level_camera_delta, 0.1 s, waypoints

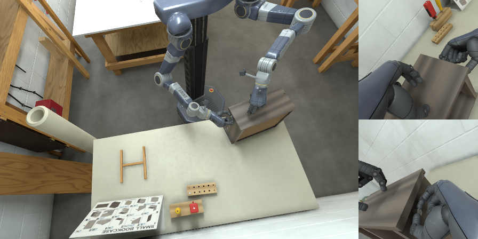R 234 1013 449, 91 26 33, 35 0 -94, 3, tips 17 33 106, 19 58 108, 6 45 64, -10 43 57, -22 42 51. L 316 938 472, 0 100 0, 20 0 98, 44, tips 15 -17 124, 24 -76 125, 6 -77 125, -10 -40 66, -22 -39 60. Base. Camera 2031, -7 91 40, 100 8 0

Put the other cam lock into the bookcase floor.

R500500499500500501497t500503498i500497499m500500500r500500500l501499501 L502506500500499500499t500500500i500500500m500500500r500500500l500500500 B500500500
